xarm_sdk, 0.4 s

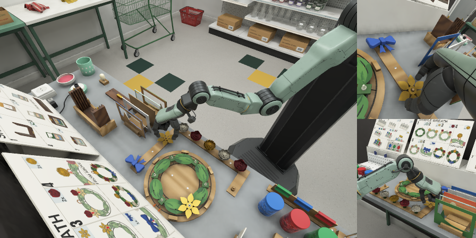R 725 -215 34, 13 14 -98, 75 -66 0, 33, tips 19 20 149, 19 92 150, 8 53 90, -13 48 80. Camera 933 227 711, -34 -56 -76, -86 52 1
arm.set_servo_cartesian([725.1, -215.2, 33.9, 179.9, -10.8, 48.5])
arm.set_gripper_position(245)
arm.move_thumb(19.3, 20.1, 148.7)
arm.move_index(19.4, 92.1, 150.3)
arm.move_middle(8.0, 52.6, 89.9)
arm.move_ring(-13.5, 48.2, 79.8)

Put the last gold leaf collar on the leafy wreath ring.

arm.set_servo_cartesian([725.2, -215.3, 29.7, 179.8, -10.8, 48.5])
arm.set_gripper_position(147)
arm.move_thumb(19.4, 25.2, 147.9)
arm.move_index(19.4, 84.8, 149.6)
arm.move_middle(8.0, 52.6, 88.9)
arm.move_ring(-13.5, 49.0, 79.3)
